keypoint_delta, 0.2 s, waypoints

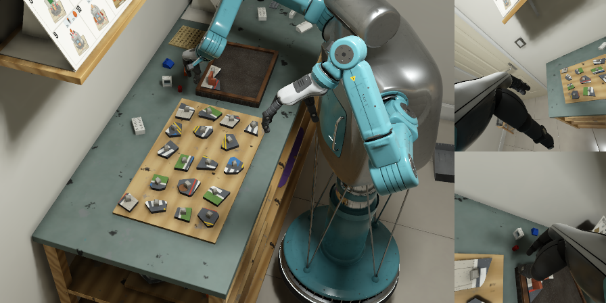R -90 1402 1704, 1 100 0, -56 0 83, 14, tips 15 27 124, 15 66 125, 6 44 74. L 167 1034 1101, 0 100 0, 98 0 21, 96, tips 15 12 123, 21 -106 124, 4 -106 125. Base. Camera 1509, 1 72 70, 100 -2 0

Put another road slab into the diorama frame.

R485515443517500515481500481t500500500i500500500m500500500 L501500501500500499500499499 B500500500
